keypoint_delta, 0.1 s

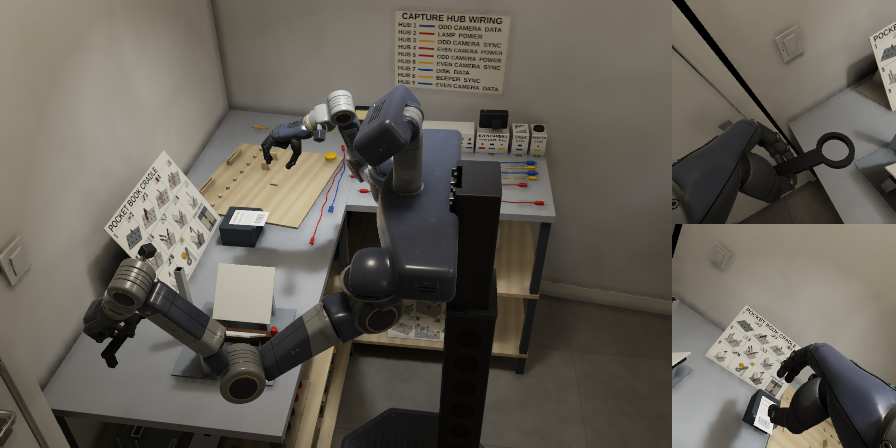R -199 881 1485, -33 94 6, -93 -33 16, 38, tips 15 20 124, 24 73 125, 7 73 125, -10 40 66, -22 39 60. L -487 929 915, 8 97 21, 97 -3 -23, 15, tips 14 -30 124, 23 -60 126, 6 -61 125, -10 -43 56, -22 -42 51. Base. Camera 1260, -3 60 80, 100 5 0

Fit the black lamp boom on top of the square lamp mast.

R506499501495498501504500500t500500500r500500500l500500500 L506496501484501504513500497t502484496i498510497m500506497r500500500l501501501 B506505502
